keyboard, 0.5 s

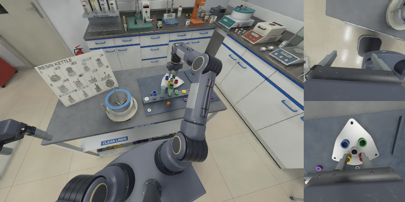R 172 567 657, 0 100 0, 97 0 24, 43. L -427 372 78, 0 100 0, 93 0 37, 110. Base. Head -22 55. Camera 659, 0 82 57, 100 0 0

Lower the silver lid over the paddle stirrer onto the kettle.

R> a1 f45 w1
